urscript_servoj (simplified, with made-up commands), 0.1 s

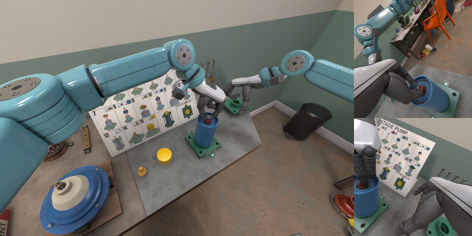R joints 86 70 -71 98 103 -57 3, 538 -301 141, -14 31 -94, 91 42 0, 60, tips 16 -4 125, 15 98 126, 6 44 74. L joints 103 -8 -85 62 108 -62 -34, 476 -185 162, 0 -1 -100, 16 99 -1, 4, tips 19 -34 124, 16 -60 126, 7 -45 62. Torso joints 228. Base. Camera 181 -16 483, 68 -14 -72, -20 -98 0
right: servoj([1.4935, 1.2263, -1.2417, 1.7028, 1.8045, -0.9934, 0.0557])
right: rq_move(97)
right: set_thumb([0.016, -0.004, 0.125])
right: set_index([0.015, 0.098, 0.126])
right: set_middle([0.006, 0.044, 0.074])
left: servoj([1.7903, -0.1440, -1.4857, 1.0770, 1.8906, -1.0850, -0.5881])
left: rq_move(245)
left: set_thumb([0.019, -0.034, 0.124])
left: set_index([0.016, -0.060, 0.126])
left: set_middle([0.007, -0.045, 0.062])
set_torso([0.228])
set_base([0.000, 0.000, 0.0000])

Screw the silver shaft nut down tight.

right: rq_move(98)
right: set_middle([0.006, 0.043, 0.073])
left: servoj([1.7899, -0.1454, -1.4857, 1.0749, 1.8913, -1.0871, -0.5907])
left: rq_move(242)
left: set_thumb([0.019, -0.032, 0.124])
left: set_index([0.016, -0.061, 0.125])
left: set_middle([0.006, -0.045, 0.063])
